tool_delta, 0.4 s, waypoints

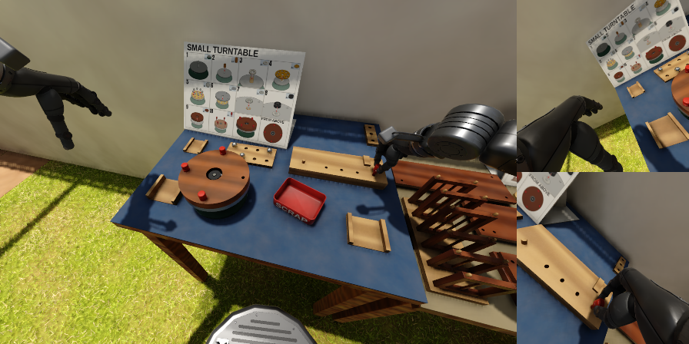R 332 397 360, 0 100 0, 10 0 100, 3, tips 15 34 124, 16 58 126, 7 45 63, -10 43 56, -22 42 51. L -377 243 347, 0 100 0, -10 0 -100, 96, tips 15 12 123, 21 -106 124, 4 -106 125, -13 -107 122, -28 -104 102. Base. Head 6 40. Camera 465, -1 76 65, 100 2 0

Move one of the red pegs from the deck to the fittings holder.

R501500505500500500497t504533484i507467482m500500500r500500500l501499501 L499500500 B500500500
